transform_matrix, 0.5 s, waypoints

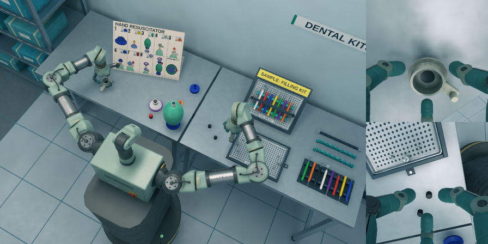R 428 -358 170, 0 0 -100, -66 75 0, 35, tips 0 -26 146, 22 13 146, -22 13 147. L 481 449 53, 0 0 -100, -31 -95 0, 65, tips 0 41 146, 35 -20 146, -35 -20 146. Base. Camera -358 -396 1673, 43 17 -89, 43 -90 4
right matrix: -0.753 -0.658 0.004 0.428 -0.658 0.753 0.001 -0.358 -0.004 -0.002 -1.000 0.170; gripper: 0.035; thumb: 0.000 -0.026 0.146; index: 0.022 0.013 0.146; middle: -0.022 0.013 0.147
left matrix: 0.949 -0.314 -0.001 0.481 -0.314 -0.949 -0.003 0.449 0.000 0.003 -1.000 0.053; gripper: 0.065; thumb: 0.000 0.041 0.146; index: 0.035 -0.020 0.146; middle: -0.035 -0.020 0.146
base: 0.000 0.000 0.000

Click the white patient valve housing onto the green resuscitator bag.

right matrix: -0.749 -0.663 0.005 0.428 -0.663 0.749 -0.003 -0.358 -0.002 -0.006 -1.000 0.170; gripper: 0.036; thumb: 0.000 -0.025 0.147; index: 0.023 0.013 0.147
left matrix: 0.950 -0.314 -0.002 0.481 -0.314 -0.950 0.005 0.449 -0.004 -0.004 -1.000 0.050; gripper: 0.058; thumb: 0.000 0.037 0.146; index: 0.031 -0.018 0.146; middle: -0.031 -0.018 0.146
base: 0.000 0.000 -0.001
